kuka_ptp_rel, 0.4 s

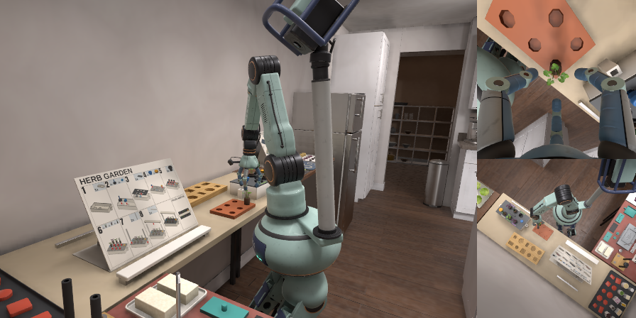R joints 86 11 135 15 34 22, 11 -334 111, 0 -1 -100, -50 -87 0, 66, tips 0 -41 147, 35 20 147, -35 21 147. Torso joints 275. Base. Camera 411 1023 517, -25 -95 -19, -97 24 3

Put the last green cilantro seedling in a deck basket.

PTP_REL {A1 -1.21, A2 6.41, A3 1.71, A4 4.16, A5 -7.96, A6 -3.57}
GRIP(66.5)
